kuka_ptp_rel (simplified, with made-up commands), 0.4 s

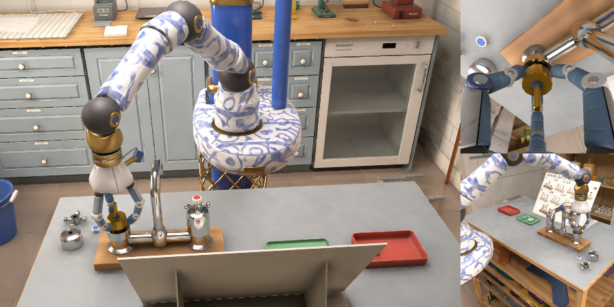R joints 34 44 2 72 -2 63 -57, 542 -304 947, 1 0 -100, 90 43 1, 41, tips 0 -28 147, 25 14 146, -24 14 147. Torso joints 531. Base. Camera 1412 -102 1616, -86 5 -51, 6 100 -1

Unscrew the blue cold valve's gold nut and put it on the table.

PTP_REL {A1 2.12, A2 0.30, A3 3.44, A4 -0.50, A5 -2.54, A6 0.53, A7 -13.23}
GRIP(21.5)
SET_thumb({thumb_x 0.0, thumb_y 6.8, thumb_z -1.9})
SET_index({index_x -6.4, index_y -4.1, index_z -1.8})
SET_middle({middle_x 7.5, middle_y -4.3, middle_z -2.7})
